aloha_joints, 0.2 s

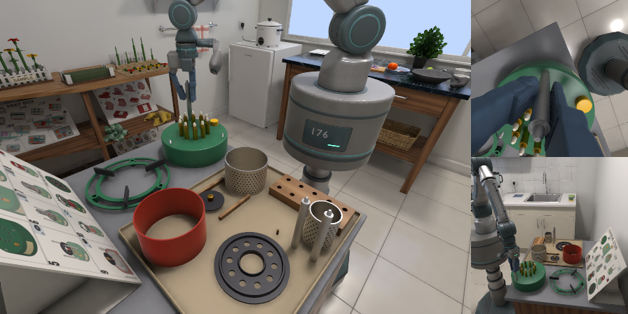R joints 63 34 110 0 35 -94, 261 -459 157, 0 0 -100, -51 86 0, 15. Torso joints 272. Base. Camera 917 19 454, -75 -35 -56, -43 90 2
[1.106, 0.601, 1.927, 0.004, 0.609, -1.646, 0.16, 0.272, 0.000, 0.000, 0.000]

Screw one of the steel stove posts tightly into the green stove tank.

[1.099, 0.603, 1.924, 0.002, 0.610, -1.246, 0.10, 0.272, 0.000, 0.000, 0.000]
